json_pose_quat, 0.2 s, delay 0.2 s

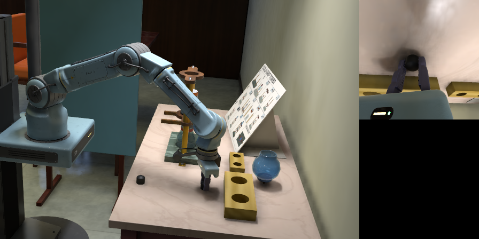R 666 -241 16, 0 0 -100, -30 95 0, 26. Camera 671 -1547 702, -7 94 -35, 99 10 7
{"arm": {"position": [0.666, -0.241, 0.016], "rotation": [0.000, -0.152, 0.988, 0.000], "gripper": 0.026}}

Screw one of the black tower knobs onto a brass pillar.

{"arm": {"position": [0.666, -0.241, 0.019], "gripper": 0.016}}
